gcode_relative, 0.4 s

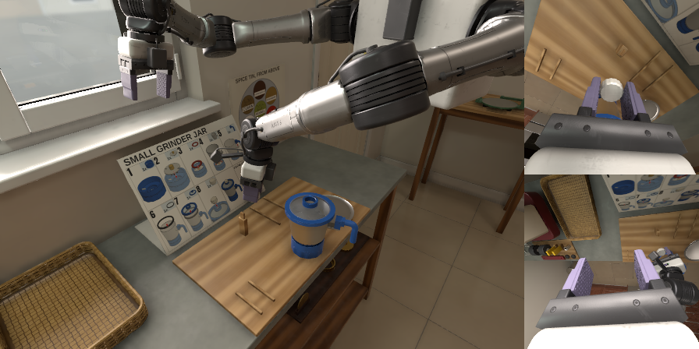R 642 -210 461, 21 1 -98, -94 -29 -20, 66. L 461 -95 187, 11 -11 -99, -72 -69 0, 35. Base. Camera 776 465 645, -44 -72 -53, -84 54 -3

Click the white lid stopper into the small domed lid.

T1 G91 G1 X0.0 Y0.0 Z0.0 A0.0 B0.0 C0.0 S65.4
T2 G91 G1 X-58.3 Y57.3 Z43.8 A-0.3 B0.1 C1.5 S0.7
